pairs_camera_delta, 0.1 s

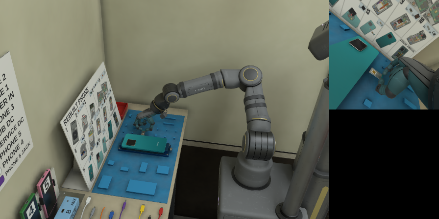R -90 91 1454, -5 89 46, -97 -14 17, 6, tips 14 25 90, 15 50 92, 5 38 54. Base. Camera 928, 3 -82 -57

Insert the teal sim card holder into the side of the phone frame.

position x=+1 y=+2 z=-1 rotation rx=-0.1 ry=+0.0 rz=-0.1 grip=-6 thumb thumb_x=+0 thumb_y=+3 thumb_z=-1 index index_x=+0 index_y=-3 index_z=-1 middle middle_x=+0 middle_y=+0 middle_z=+0 | base forward=+0 left=+0 turn_left=+0.0
